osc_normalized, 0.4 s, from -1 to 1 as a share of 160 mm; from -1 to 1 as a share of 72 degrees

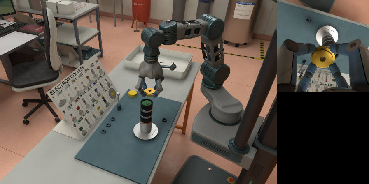R 365 234 266, 0 0 -100, 28 96 0, 51, tips 0 -35 157, 35 0 157, 0 35 157, -35 0 157. Camera -106 949 890, 48 -64 -59, -80 -60 0

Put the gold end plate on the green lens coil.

[-0.009, 0.126, -0.146, 0.000, 0.000, 0.000, 0.55, 0.000, 0.000, 0.000, 0.000, 0.000, 0.000, 0.000, 0.000, 0.000, 0.000, 0.000, 0.000]
